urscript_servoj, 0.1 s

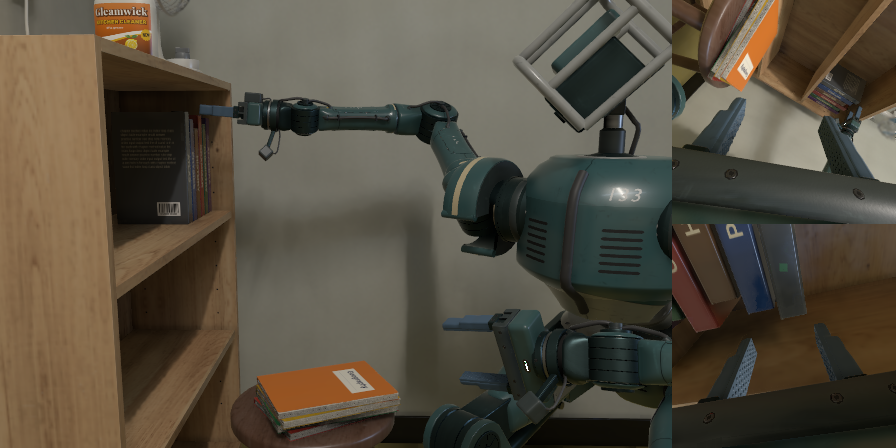R joints 49 138 -54 99 13 -17 105, 290 -760 568, 69 -72 9, 72 70 -1, 60. L joints 79 43 -106 129 -39 -4 34, 321 -67 219, 8 -98 -20, 28 -17 95, 76. Torso joints 20. Camera 996 396 528, -67 -72 -16, -73 68 0
servoj([0.8495, 2.4070, -0.9468, 1.7242, 0.2285, -0.2972, 1.8338]) # right
rq_move(115) # right
servoj([1.3792, 0.7505, -1.8558, 2.2517, -0.6889, -0.0778, 0.5932]) # left
rq_move(80) # left
set_torso([0.020])

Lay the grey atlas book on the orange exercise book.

servoj([0.8045, 2.3567, -0.9112, 1.6770, 0.2330, -0.3111, 1.8245]) # right
